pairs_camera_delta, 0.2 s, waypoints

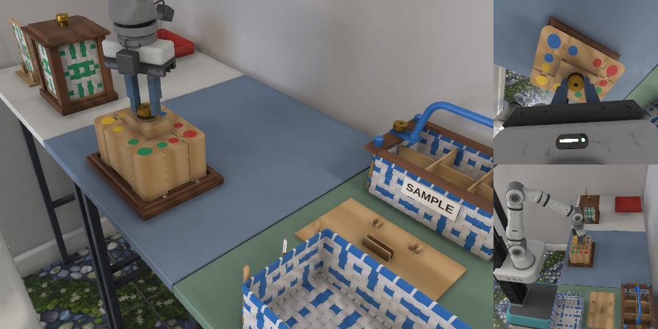R -182 -105 792, -2 82 57, 95 20 -25, 29. Base. Camera 517, 2 -82 -57

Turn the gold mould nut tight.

position x=-1 y=+0 z=-1 rotation rx=+0.0 ry=+0.2 rz=+0.2 grip=+8 | base forward=-1 left=+0 turn_left=+0.0
